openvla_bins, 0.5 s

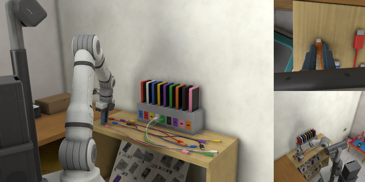R -175 164 1529, -10 94 32, 51 -23 83, 12. Camera 532, -4 -97 -24

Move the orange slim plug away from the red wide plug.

123 128 131 128 128 128 0
